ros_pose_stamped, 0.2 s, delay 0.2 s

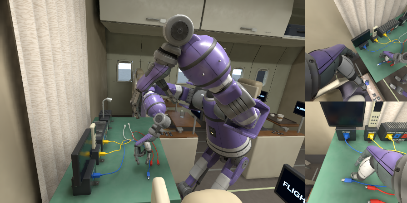R 518 12 66, 15 47 -87, 77 -60 -19, 14, tips 15 26 125, 15 67 126, 6 43 74, -10 40 66. L 568 191 416, -38 -2 -93, -85 40 34, 96, tips 15 12 123, 21 -106 124, 4 -106 125, -13 -107 122. Base. Camera 803 594 569, -46 -84 -29, -88 46 6
right_pose: {position: {x: 0.5178, y: 0.0120, z: 0.0658}, orientation: {x: -0.879, y: -0.403, z: -0.170, w: 0.188}}
right_gripper: {position: 0.0138}
right_thumb: {thumb_x: 0.0147, thumb_y: 0.0262, thumb_z: 0.1245}
right_index: {index_x: 0.0149, index_y: 0.0669, index_z: 0.1258}
right_middle: {middle_x: 0.0059, middle_y: 0.0430, middle_z: 0.0738}
right_ring: {ring_x: -0.0098, ring_y: 0.0401, ring_z: 0.0660}
left_pose: {position: {x: 0.5679, y: 0.1905, z: 0.4155}, orientation: {x: 0.541, y: -0.819, z: -0.099, w: 0.165}}
left_gripper: {position: 0.0960}
left_thumb: {thumb_x: 0.0151, thumb_y: 0.0120, thumb_z: 0.1231}
left_index: {index_x: 0.0211, index_y: -0.1057, index_z: 0.1242}
left_middle: {middle_x: 0.0040, middle_y: -0.1062, middle_z: 0.1253}
left_ring: {ring_x: -0.0125, ring_y: -0.1069, ring_z: 0.1215}
base: {forward: 0.0000, left: 0.0000, turn_left: 0.000}

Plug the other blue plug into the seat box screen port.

right_pose: {position: {x: 0.4800, y: 0.0238, z: 0.0621}, orientation: {x: -0.822, y: -0.516, z: -0.209, w: 0.122}}
right_gripper: {position: 0.0135}
right_thumb: {thumb_x: 0.0148, thumb_y: 0.0269, thumb_z: 0.1246}
right_index: {index_x: 0.0148, index_y: 0.0673, index_z: 0.1255}
right_middle: {middle_x: 0.0057, middle_y: 0.0431, middle_z: 0.0740}
right_ring: {ring_x: -0.0098, ring_y: 0.0409, ring_z: 0.0653}
left_pose: {position: {x: 0.5680, y: 0.1905, z: 0.4156}, orientation: {x: 0.541, y: -0.819, z: -0.099, w: 0.165}}
base: {forward: 0.0002, left: -0.0001, turn_left: 0.000}
